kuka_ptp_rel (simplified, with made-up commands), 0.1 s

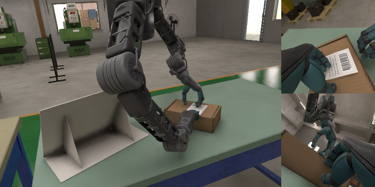R joints -8 57 -58 89 7 56 14, 246 -173 55, 33 74 -59, 22 54 81, 23, tips 14 28 124, 21 66 125, 4 66 125, -12 67 121. L joints 32 24 -94 118 0 -84 86, 259 -50 95, -13 -6 -99, -97 21 11, 42, tips 15 -21 124, 22 -79 127, 5 -76 126, -13 -73 122. Torso joints 506. Base. Camera 160 -1032 521, -14 93 -35, 99 13 -7

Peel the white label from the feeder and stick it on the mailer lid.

R: PTP_REL {A1 -0.04, A2 0.12, A3 0.02, A4 -0.13, A5 0.02, A6 0.18, A7 0.02}
R: GRIP(23.5)
L: PTP_REL {A1 -0.28, A2 -1.69, A3 -0.18, A4 -0.92, A5 -0.23, A6 -0.72, A7 0.26}
L: GRIP(47.6)
